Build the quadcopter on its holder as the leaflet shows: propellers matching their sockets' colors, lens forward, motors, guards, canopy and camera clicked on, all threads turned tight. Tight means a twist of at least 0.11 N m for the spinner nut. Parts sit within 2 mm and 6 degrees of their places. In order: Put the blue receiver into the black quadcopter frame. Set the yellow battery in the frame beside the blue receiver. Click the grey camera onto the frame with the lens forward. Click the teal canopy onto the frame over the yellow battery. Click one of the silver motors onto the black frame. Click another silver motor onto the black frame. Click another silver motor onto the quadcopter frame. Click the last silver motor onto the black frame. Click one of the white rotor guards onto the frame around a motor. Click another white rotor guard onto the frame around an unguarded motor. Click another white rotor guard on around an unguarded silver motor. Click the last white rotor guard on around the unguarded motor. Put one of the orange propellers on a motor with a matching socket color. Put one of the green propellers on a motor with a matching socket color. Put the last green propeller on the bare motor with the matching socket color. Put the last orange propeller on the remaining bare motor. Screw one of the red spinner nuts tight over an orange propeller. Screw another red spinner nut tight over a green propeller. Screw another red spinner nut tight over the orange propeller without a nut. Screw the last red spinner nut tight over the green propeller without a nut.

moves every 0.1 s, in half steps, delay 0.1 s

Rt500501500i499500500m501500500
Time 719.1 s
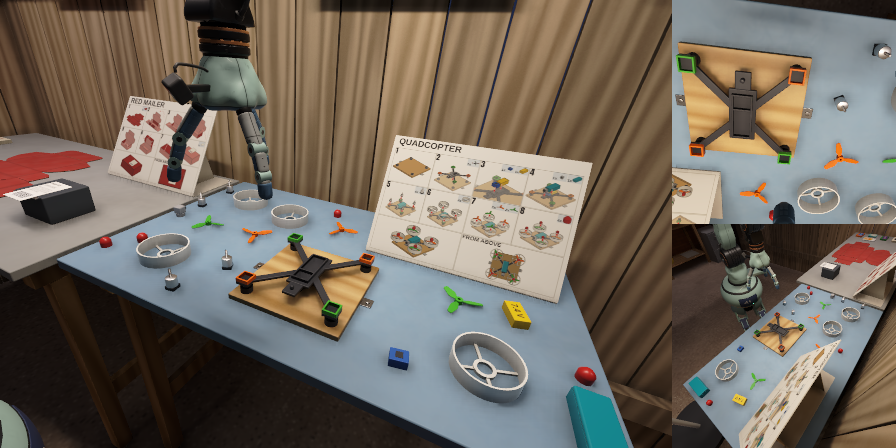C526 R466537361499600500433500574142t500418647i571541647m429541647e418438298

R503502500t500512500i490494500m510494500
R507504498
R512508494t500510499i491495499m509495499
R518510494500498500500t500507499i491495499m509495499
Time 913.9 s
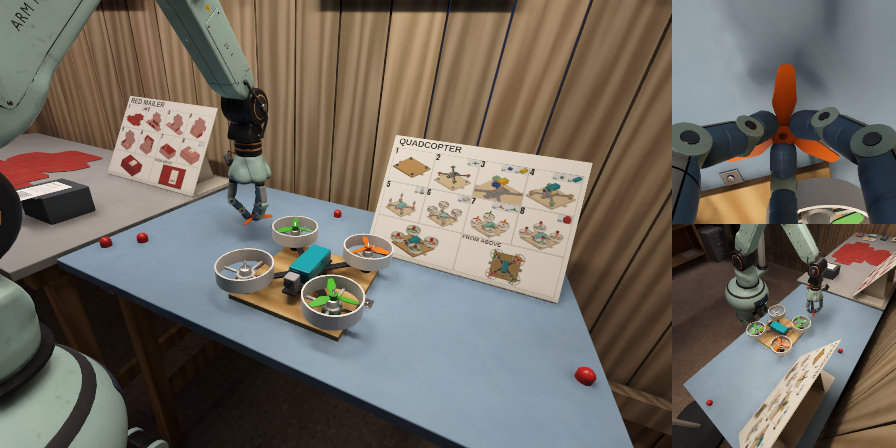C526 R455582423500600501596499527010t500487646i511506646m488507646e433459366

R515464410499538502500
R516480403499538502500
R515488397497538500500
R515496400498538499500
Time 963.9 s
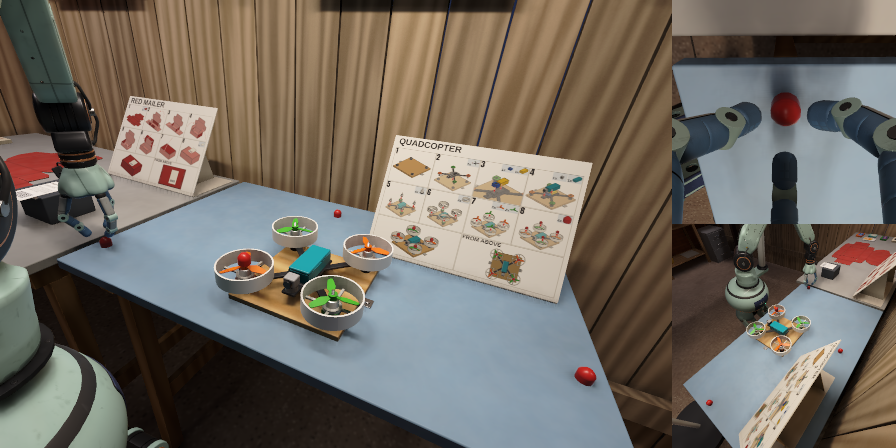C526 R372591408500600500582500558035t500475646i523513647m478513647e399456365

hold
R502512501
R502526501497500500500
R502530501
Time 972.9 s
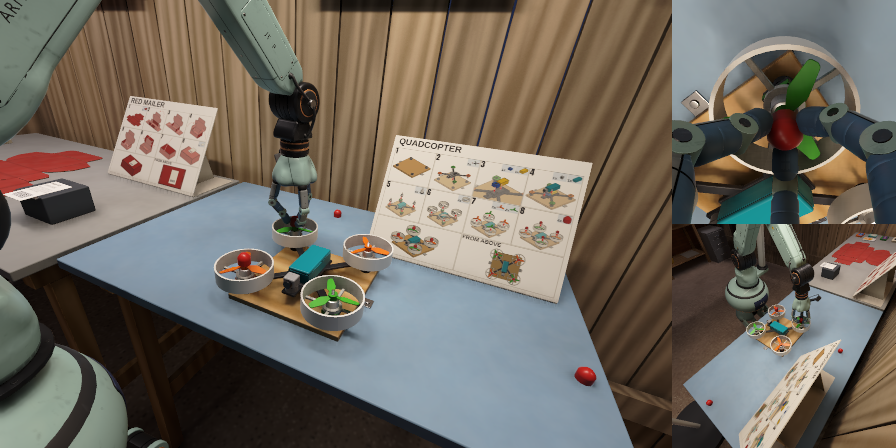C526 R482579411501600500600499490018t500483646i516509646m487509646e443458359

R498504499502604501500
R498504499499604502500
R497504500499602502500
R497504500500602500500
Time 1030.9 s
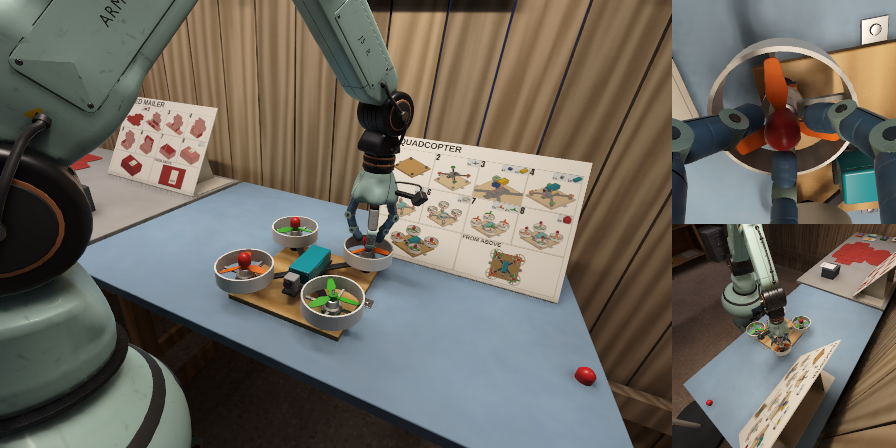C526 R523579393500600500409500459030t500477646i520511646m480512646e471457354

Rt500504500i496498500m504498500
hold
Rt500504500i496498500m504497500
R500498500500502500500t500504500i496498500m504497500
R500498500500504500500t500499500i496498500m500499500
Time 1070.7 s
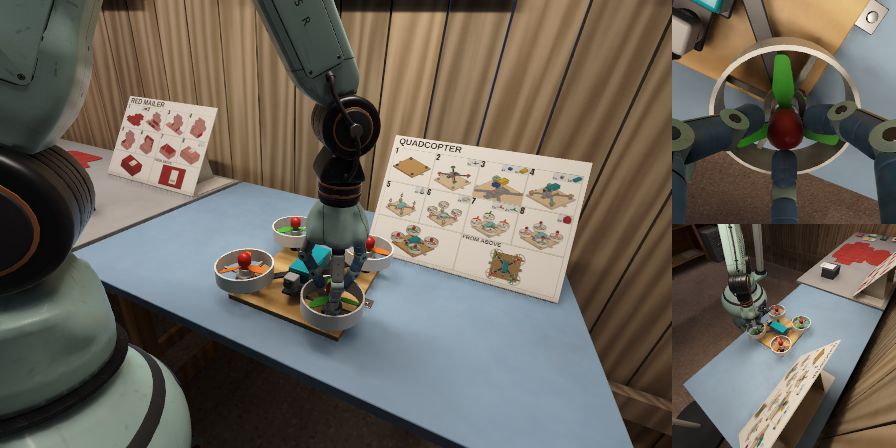C526 R504578352500600500593500464030t500477646i519512646m480512646e457444337

R500500500498394499500
R500500500500394500500
R500500500499394502500
R500500500497394500500
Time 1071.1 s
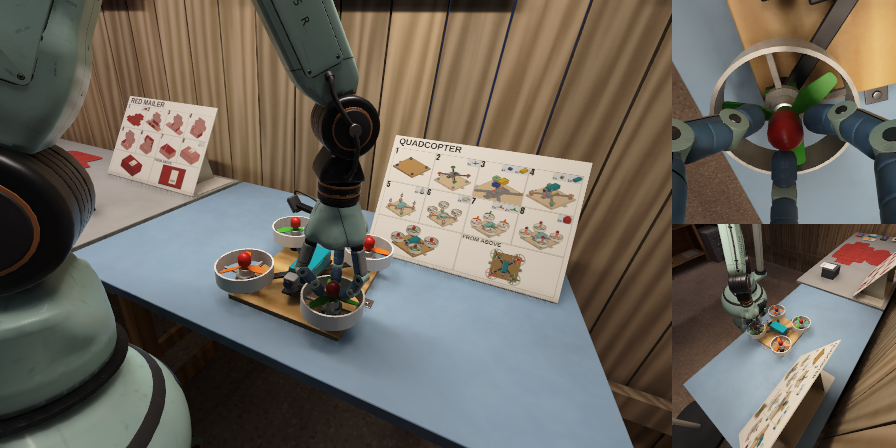C526 R504578352500600500590500543030t500477646i519512646m480512646e456444337

R502500501498394499500
R500500500500394500500
R500500500500394500500
R500500500500394500500
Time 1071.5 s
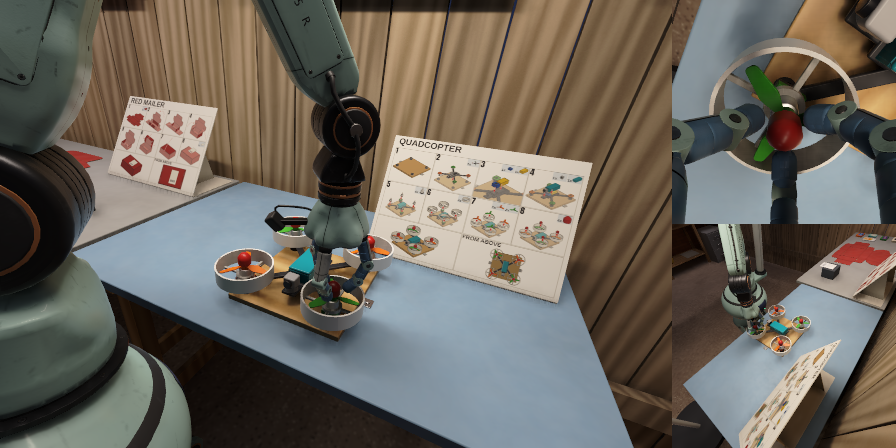C526 R504578352500600500531500595030t500477646i519512646m480512646e456444337

R500500500498394499500
R500500500498394499500
R500500500497396500500
R500500500499394502500
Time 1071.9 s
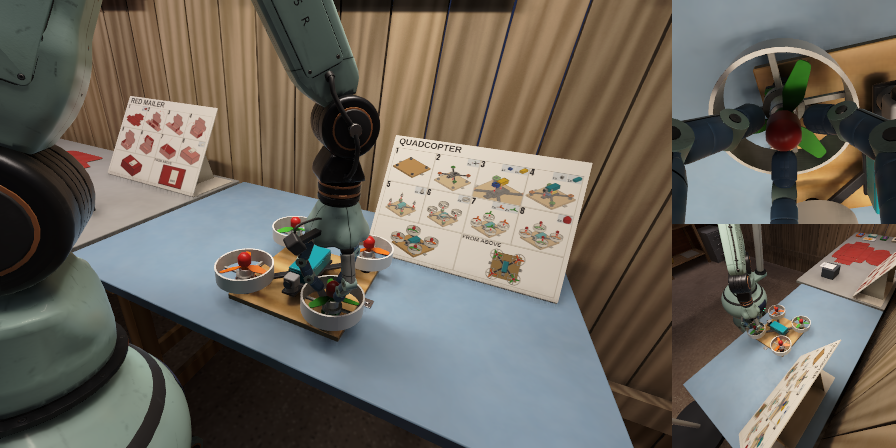C526 R504578352500600500453500588030t500477646i519512646m480512646e456444337

R500500500500394500500
R500500500500394500500
R500500500498398499500
R500500500498422499500
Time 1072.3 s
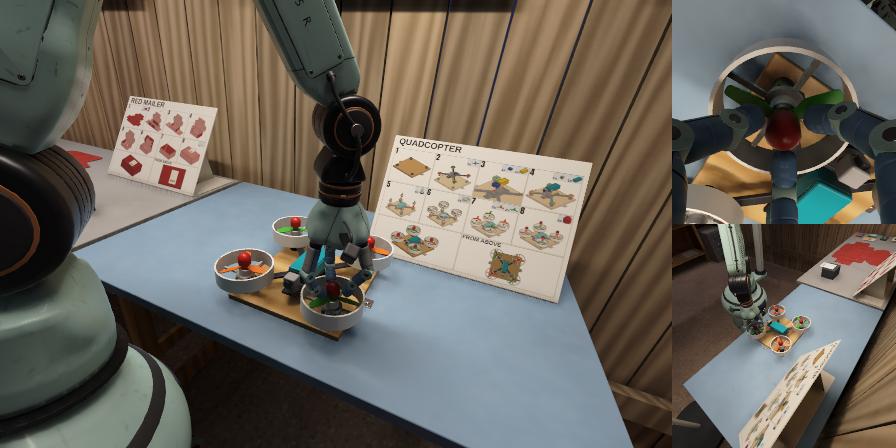C526 R504578352500600500404500527030t500477646i519512646m480512646e457444337

R500500500500448500500
R500500500500474500500
R500500500500488500500
hold
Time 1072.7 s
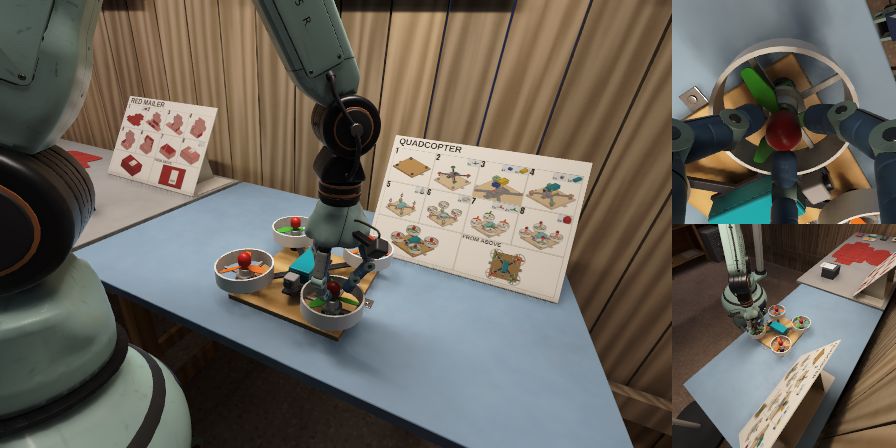C526 R504578352500600500400500493030t500477646i519512646m480512646e457444337

hold
Rt500504500i497497500m503498500
hold
Rt500504500i496497500m503498500
R500500500500502500500t500504500i496498500m504498500
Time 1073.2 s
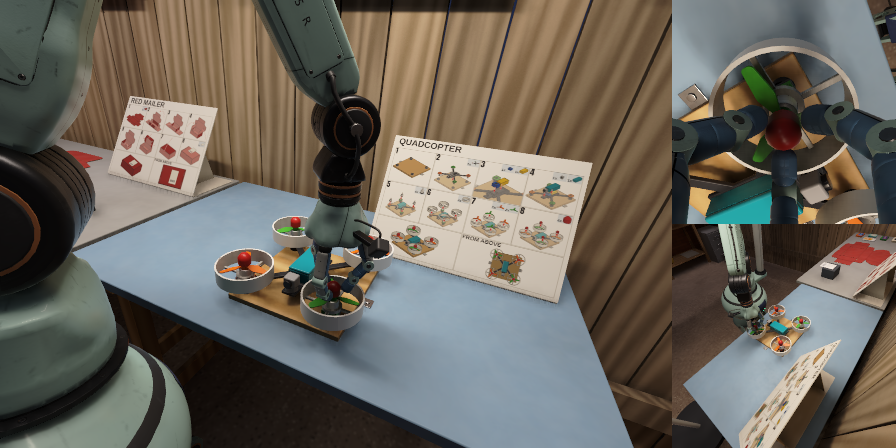C526 R504578352500600500400500492025t500480646i518510646m482510646e456444337

R500500500500504500500t500499500i496498500m504498500
R500500500500506500500t500501500i499500500m500499500
R500502500500512500500t500505498i495497497m504497497
R501502498500526500500t500509496i490494494m509495495
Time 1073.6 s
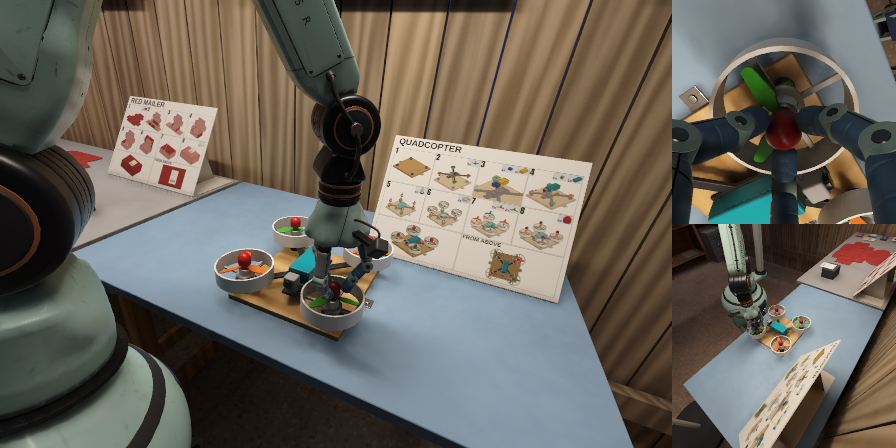C526 R504578352500600500400500495022t500480647i516509647m484509647e456444337

R500502500500560500500t500510495i487493493m512493493
R500502500500592500500i488494494m511493494
R500502500502606501500t500509496
R500502500503610500500
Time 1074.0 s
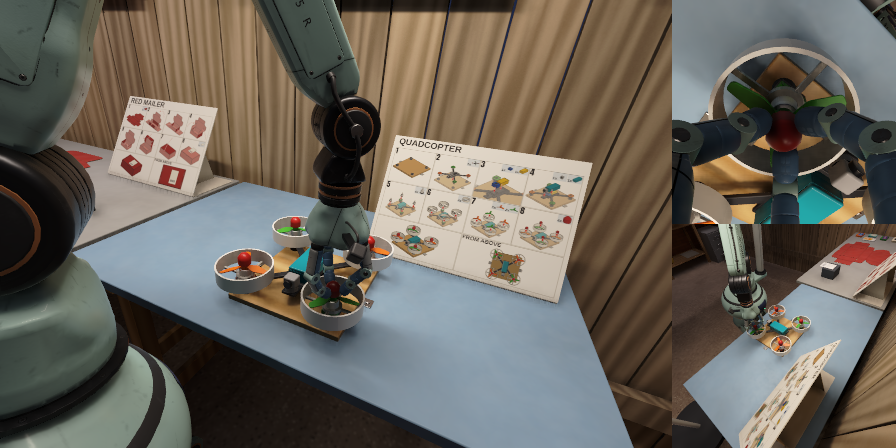C526 R504579352500600500407500537019t500483646i515508646m485510646e457444337

R498502499500608500500m510492495
R500502500500608500500
R500502500500610500500
R498500499502610501500
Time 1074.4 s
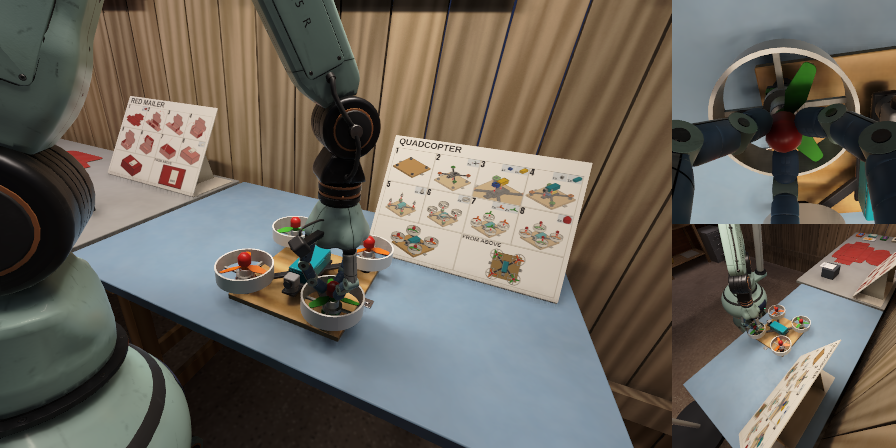C526 R504579352500600500464500593019t500483646i515508646m485510646e457444337

R500502500502610501500
R500502500500608500500
R500500500500608500500
R500502500500608500500
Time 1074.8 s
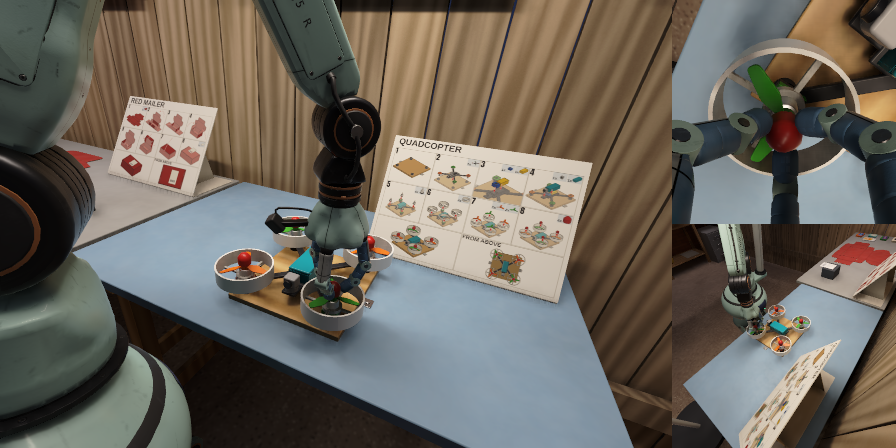C526 R504579352500600500545500589019t500483646i515508646m485510646e457444337

R498502499500608500500m510491494
R498502499503606500500
R498502499503610500500
R498500499500610500500
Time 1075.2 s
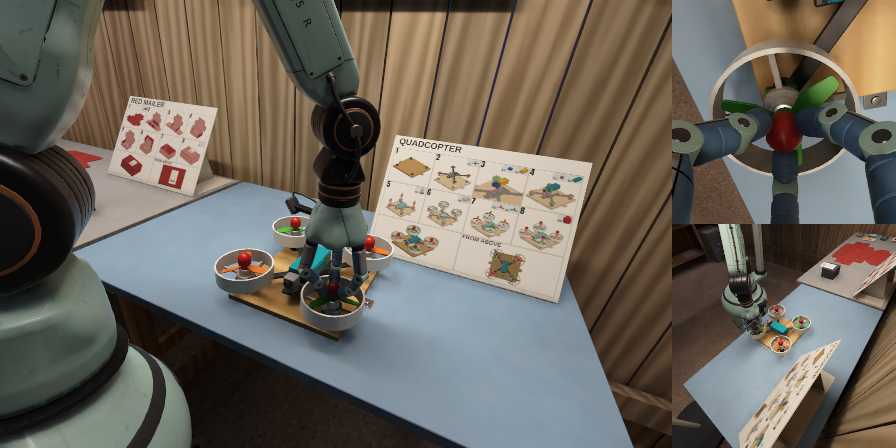C526 R504579352500600500596500529019t500483646i515508646m485510646e457444337

R500502500500608500500
R500502500502608501500
R498500499502608501500
R498502499500608500500
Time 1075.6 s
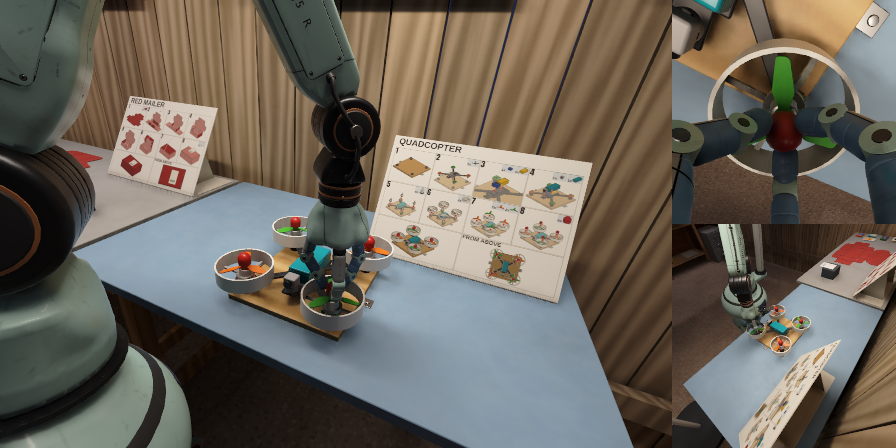C526 R504579352500600500586500448019t500483646i515508646m485510646e457444337

R498502499500610500500
R498500499500608500500
R500502500500608500500i487495494m509490495
R500502500500606500500
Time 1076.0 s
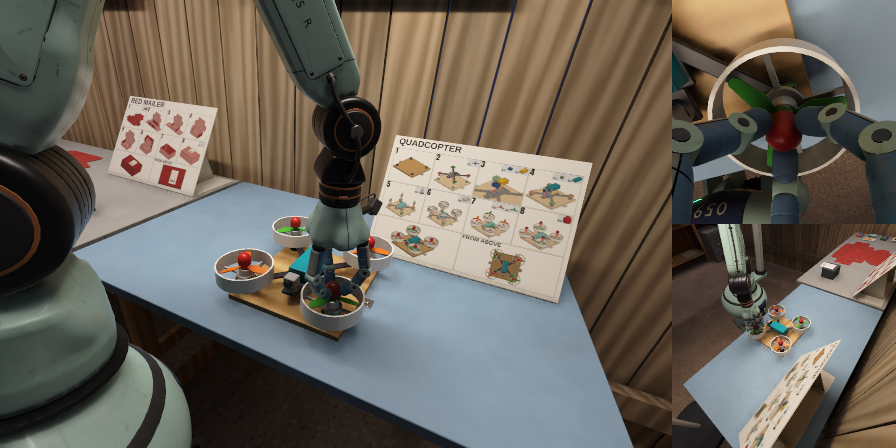C526 R504579352500600500520500402019t500483646i515508646m485509646e457444337

R498500499500608500500
R498502499500608500500
R500502500501608498500
R500502500501600498500
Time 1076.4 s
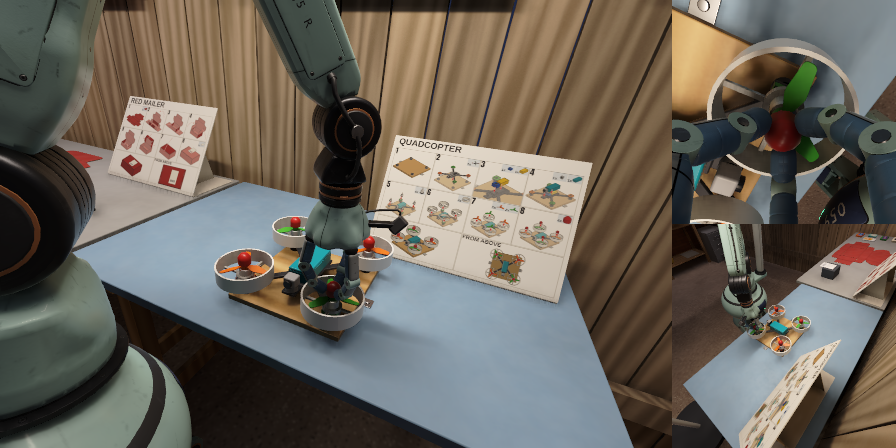C526 R504579352500600500442500419019t500482646i515508646m485508646e457444337

R500502500500564500500
hold
hold
R500502500500500500500
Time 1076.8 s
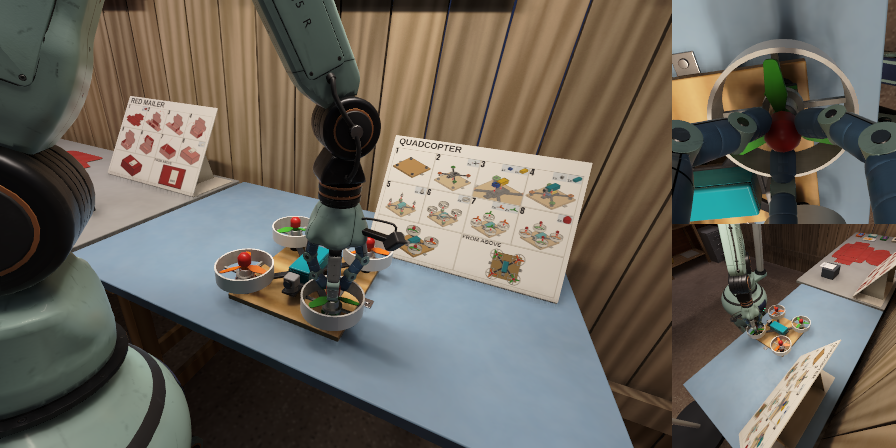C526 R504579352500600500410500456019t500482646i514508646m484508646e457444337

Rt500507497i492496496m508494496
R500500500500498500500t500502499i497499499m503498499
R500500500500496500500t500499500i501501500m499501500
R499500502500492500500t500497500i503502500m497502500
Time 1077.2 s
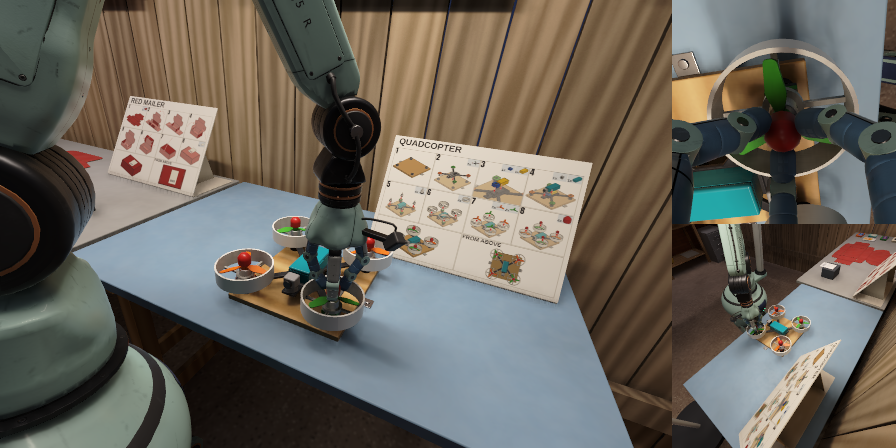C526 R504579352500600500410500456020t500482646i515509646m484508646e457444337

R500500503500480500500t500497500
R502498501500446500500
R500498500500412500500
R500500500500398500500i502501500
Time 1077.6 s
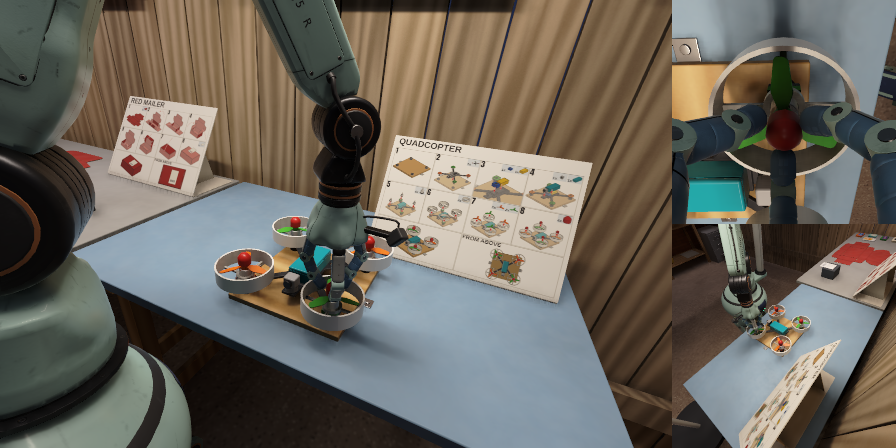C526 R504579352500600500422500438026t500478646i517510646m481510646e457444337

R500500500498394499500m499501500
R500500500498394499500t500499500
R500500500500394500500
R500500500500396500500
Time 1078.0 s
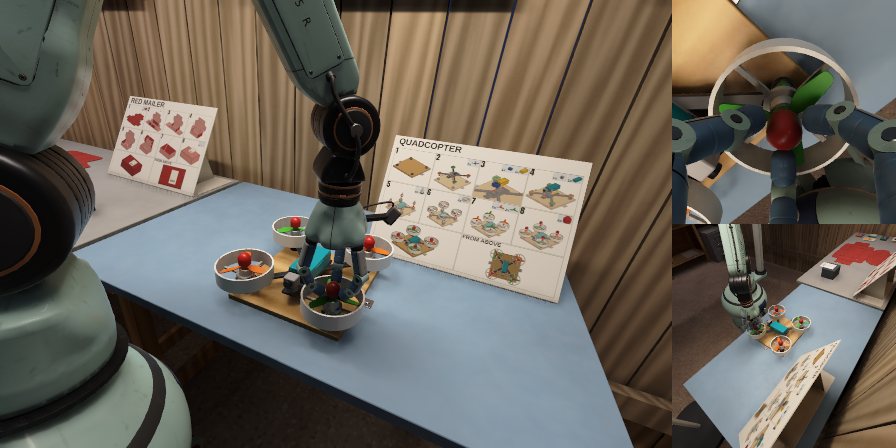C526 R504579352500600500490500401028t500478646i519511646m481511646e457444337

R500500500500392500500
R500500500500394500500
R501500498497394500500
R500500500497394500500i501500500
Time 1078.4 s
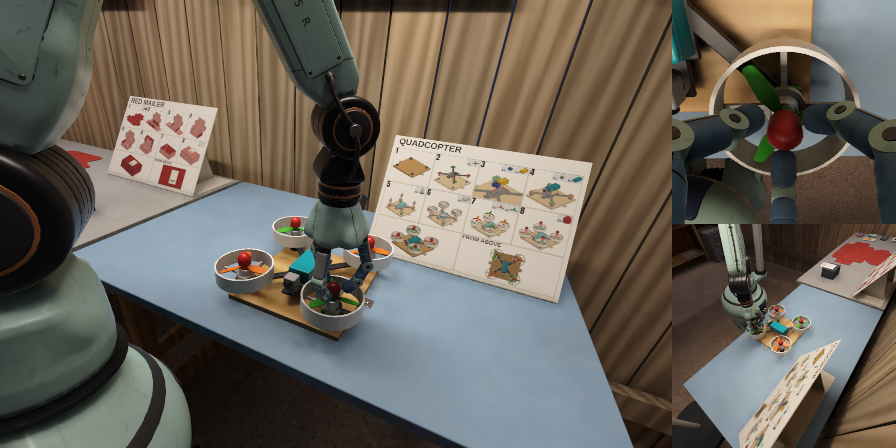C526 R504579352500600500564500423029t500477646i519511646m480511646e457444337

R500500500500394500500
R500500500500392500500
R500500500500394500500
R500500500500394500500
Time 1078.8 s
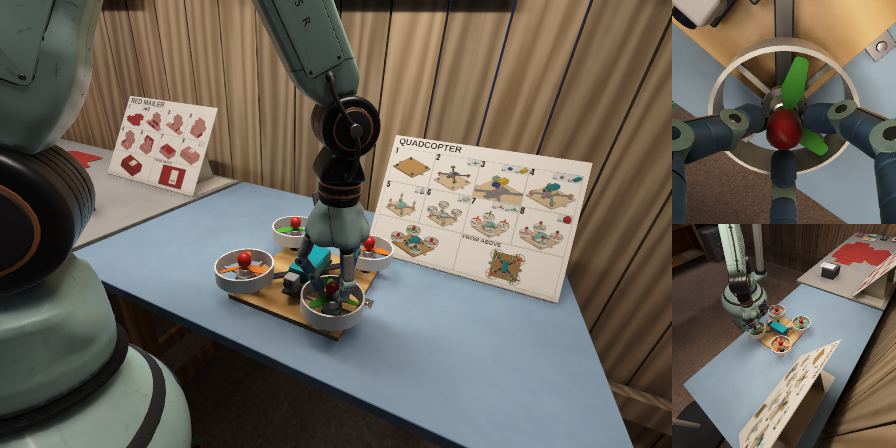C526 R504579352500600500600500493030t500477646i520511646m480511646e457444337

R500500500497394500500
R500500500497394500500
R500500500500394500500
R500500500500394500500
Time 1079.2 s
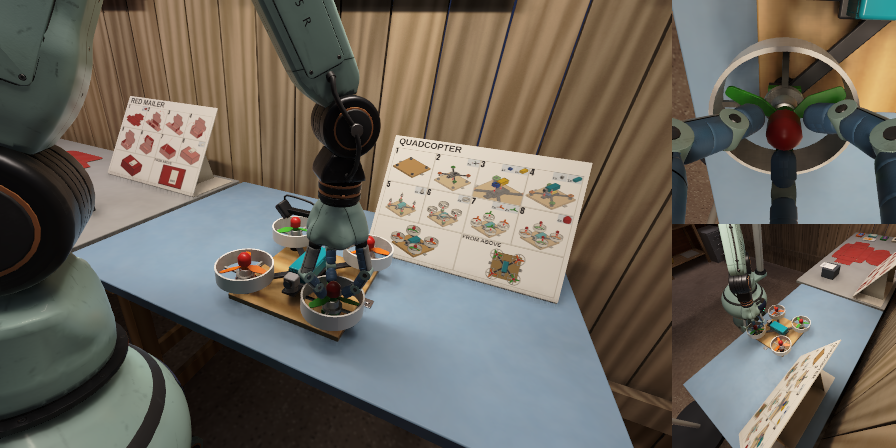C526 R504579352500600500574500568030t500477646i520511646m480511646e457444337

R500500500500394500500
R500500500500394500500
R500500500498394499500
R500500500498394499500
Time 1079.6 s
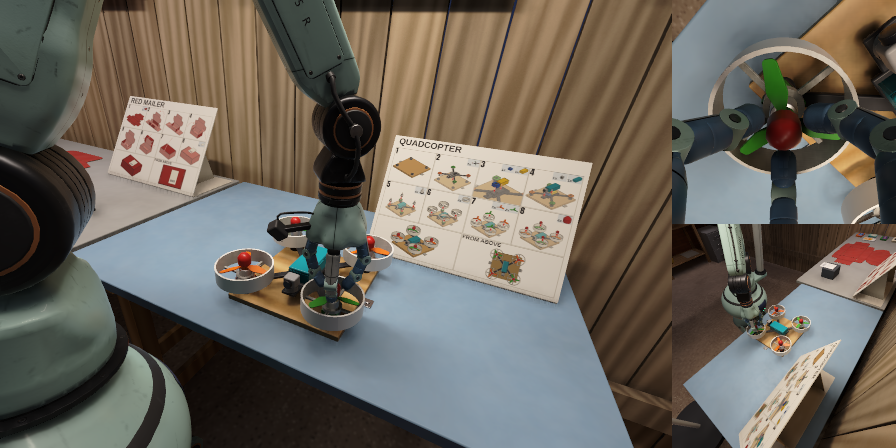C526 R504579352500600501502499600030t500477646i520511646m480511646e457444337

R500500500498396499500
R500500500497394500500
R500500500499392502500
R500502500500392500500
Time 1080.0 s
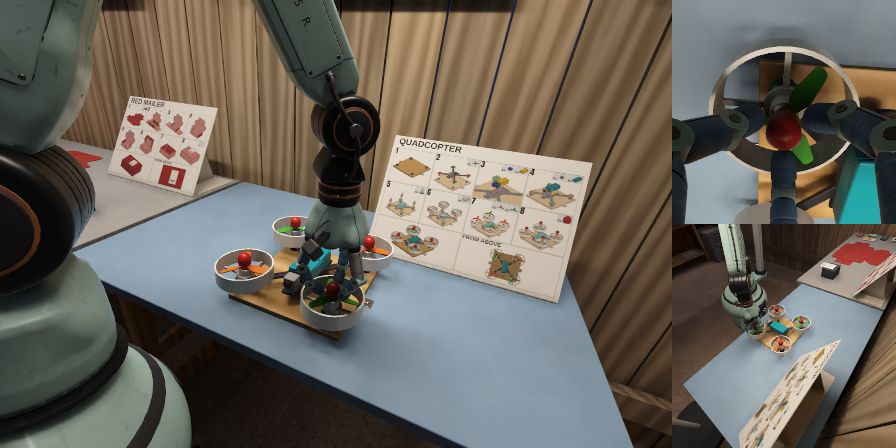C526 R504579352500600500429500571030t500477646i520511646m480511646e457444337

R500502500500398500500
R500500500500424500500
R500498500500450500500
R500500500498472499500
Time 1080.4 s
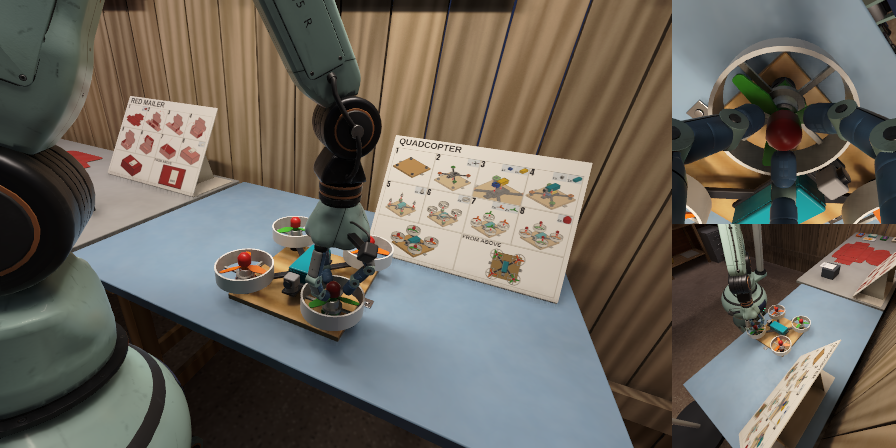C526 R504579352500600500400500507030t500477646i520511646m480511646e457444337

R500500500500486500500
hold
hold
hold
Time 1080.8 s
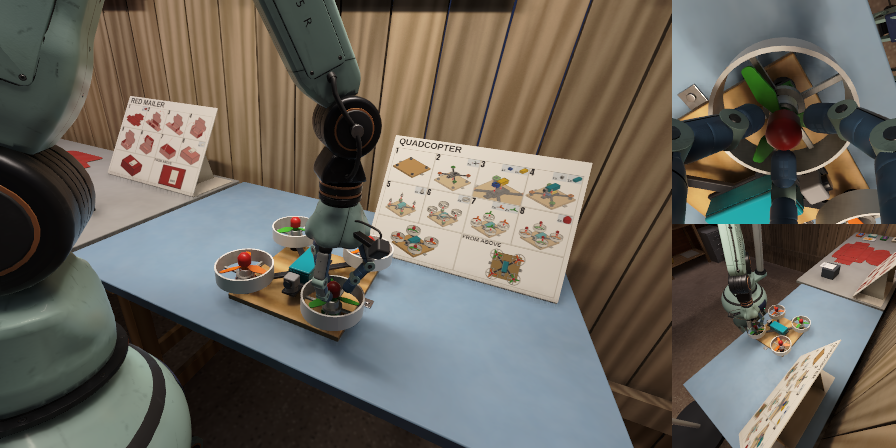C526 R504579352500600500400500492030t500477646i520511646m480511646e457444337

Rt500504500i496498500m504498500
hold
R500500500500502500500t500504500
Rt500504500i496498500m504498500
R500500500500502500500t500499500i496498500m504498500
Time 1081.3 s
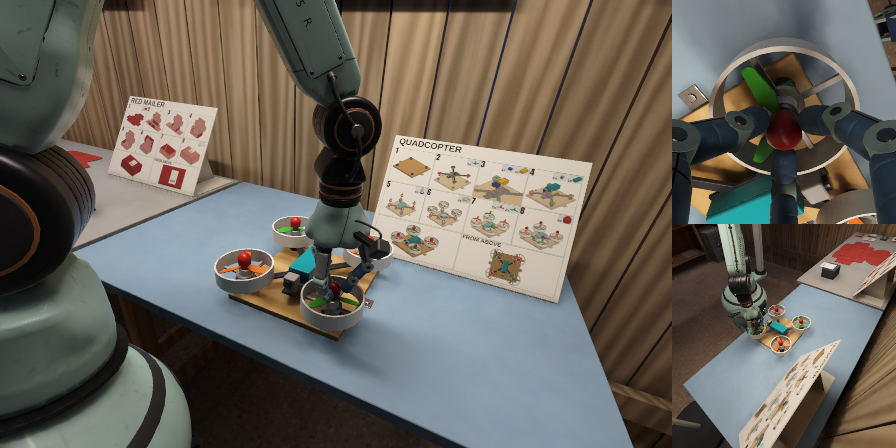C526 R504579352500600500400500493023t500481646i517510646m483510646e457444337

R501500498500506500500t500501499i499499499m502499499
R501502498500514500500t500505498i494497497m506497497
R500502500500528500500t500509496i490495494m510494494
R500502500500560500500t500510496i489494494m512492493
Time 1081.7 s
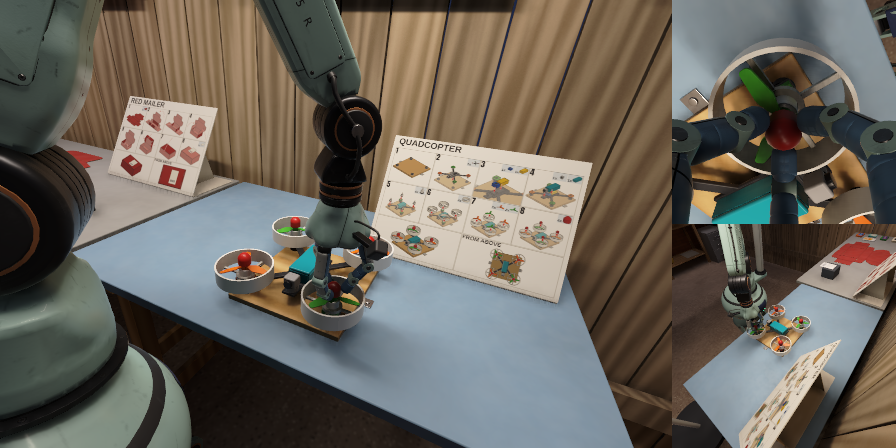C526 R504579352500600500400500498021t500481646i516509646m484509647e457444337

R498502499500592500500
R498500499500604500500
R500502500500606500500m510492494
R500502500500610500500
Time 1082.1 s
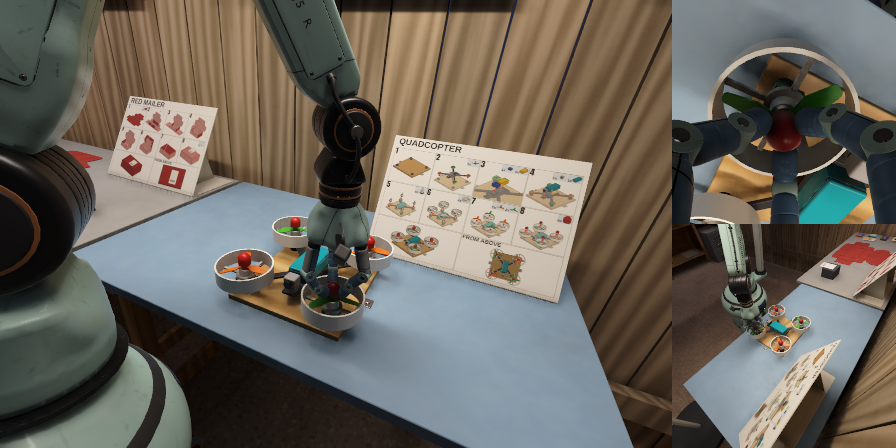C526 R504579352500600500417500555019t500483646i515508646m485509646e457444337

R498500499500608500500
R498500499502610501500
R500502500502610501500
R500502500500608500500
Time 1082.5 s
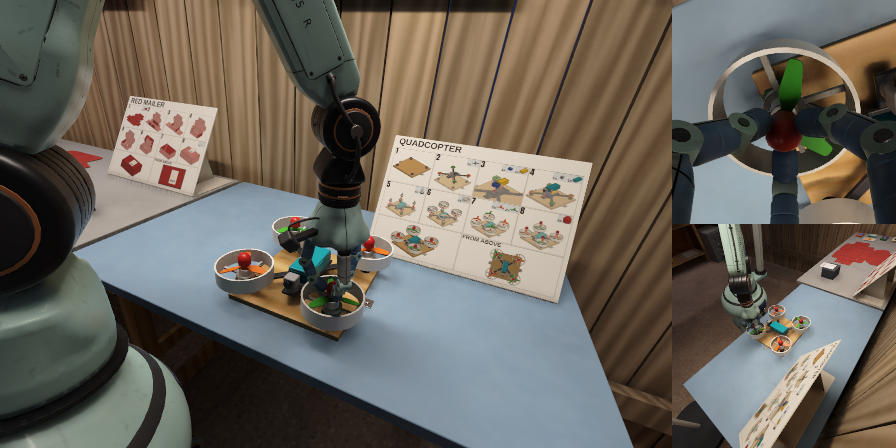C526 R504579352500600500485500599019t500483646i515508645m485509646e457444337

R500500500500608500500
R500500500501608498500
R500502500501610498500
R500500500502608501500i489496495m510491494
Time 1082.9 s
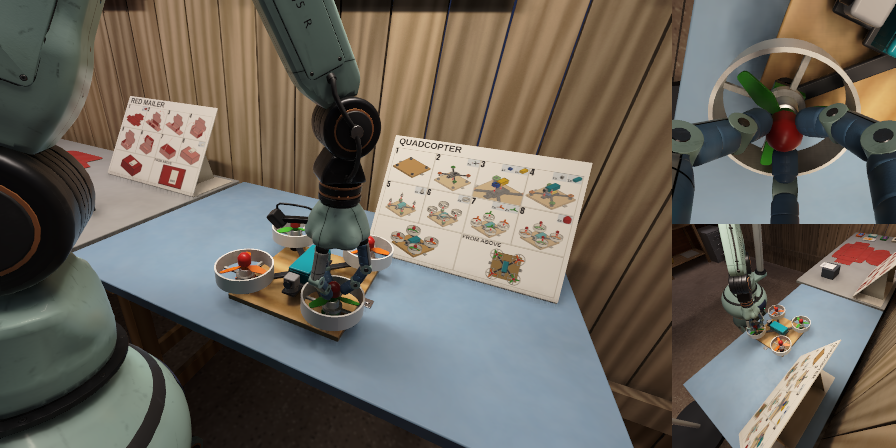C526 R504579352500600500562500578019t500483646i515508646m485509646e457444337

R500500500502608501500
R500502500500608500500
R500500500501610498500
R500500500501608498500
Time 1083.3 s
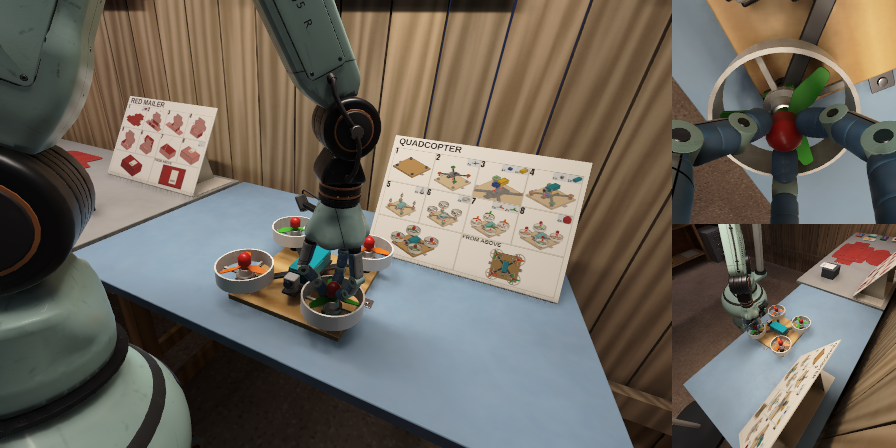C526 R504579352500600499600500508019t500483646i515509646m485509646e457444337

R500502500502608501500
R500502500502608501500
R500500500500610500500
R500500500500608500500
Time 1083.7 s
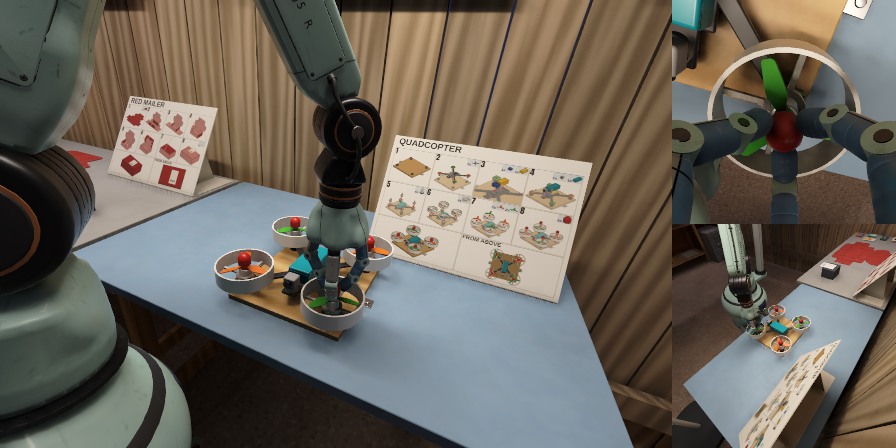C526 R504579352500600500573500432019t500483646i515509646m485509646e457444337

R500502500501608498500
R498502499501608498500
R498500499500608500500
R500500500500608500500m510490494
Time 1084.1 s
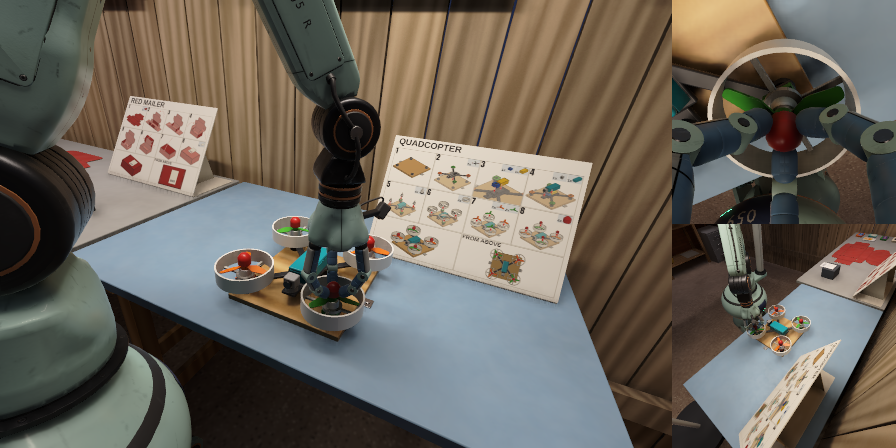C526 R504579352500600500499500400019t500483646i515509646m485509646e457444337

R500502500500608500500
R500502500500608500500
R500500500500602500500
R500500500500562500500
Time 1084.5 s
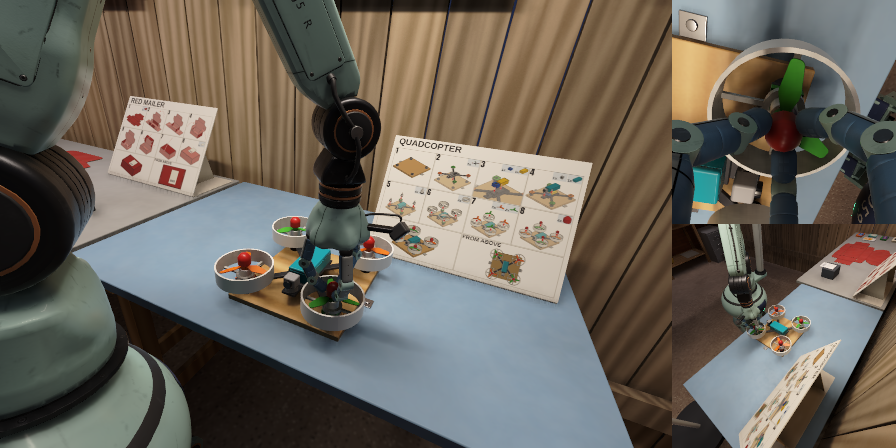C526 R504579352500600500426500432019t500483646i515509646m485509646e457444337

R500502500500522500500
hold
hold
R500500500t500504498i495498498m505495497
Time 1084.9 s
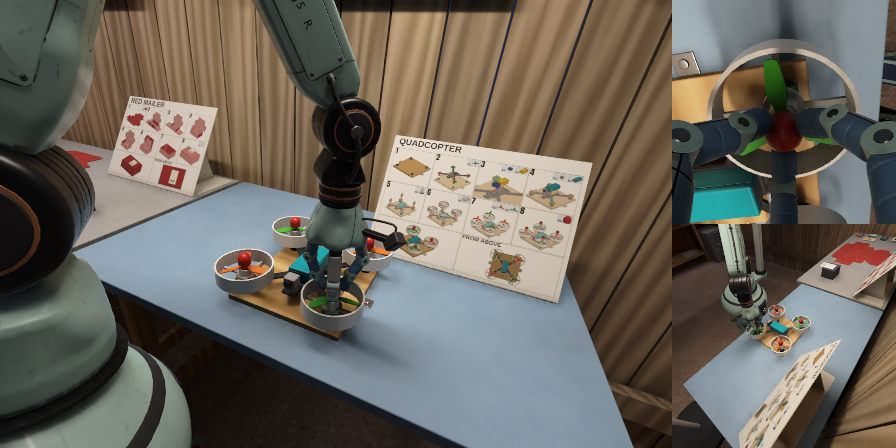C526 R504579352500600500410500456019t500483646i515509646m485509646e457444337

R500500500500496500500t500501500i499500500m501500500
R500500500500492500500t500498500i502501500m498501500
R500500500500482500500t500497500i503502500m497501500
R500500500500448500500
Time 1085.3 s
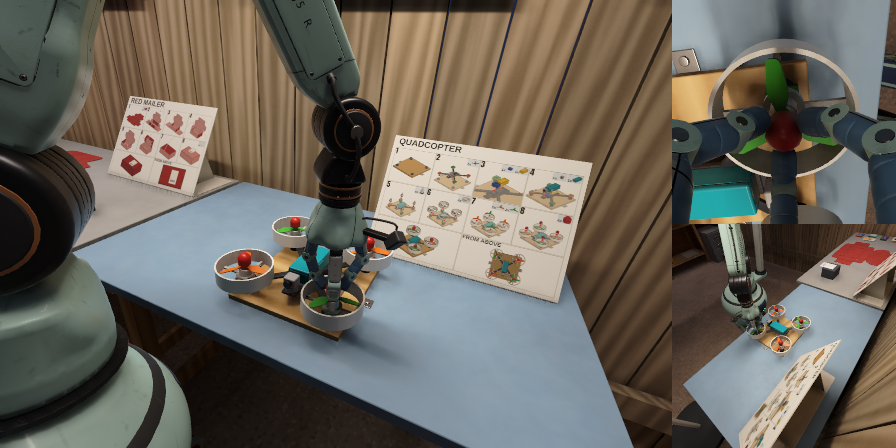C526 R504579352500600500413500451023t500481646i516510646m483510646e457444337

R500500500500414500500m499501500
R500500500500398500500t500499500m499501500
R500500500500396500500t500498500i501500500
R500500500500396500500m499501500
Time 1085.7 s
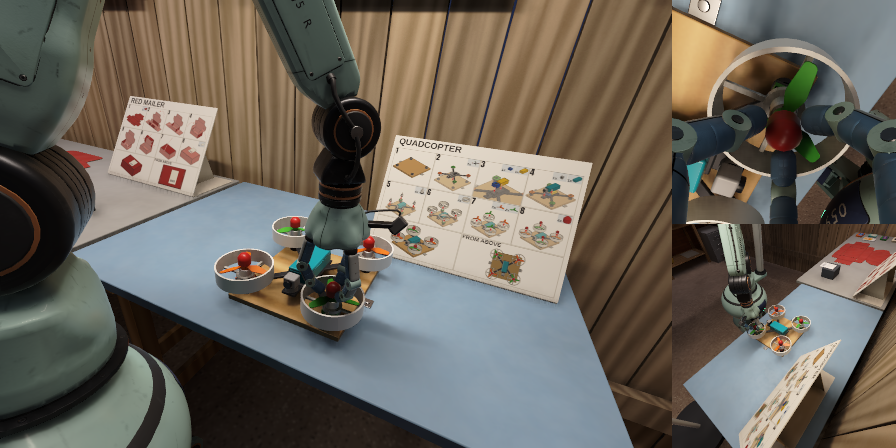C526 R504579352500600500459500409027t500479646i518511646m481510646e457444337

R500500500498396499500i502501501
R500500500498394499500
R500500500500396500500
R500500500500396500500
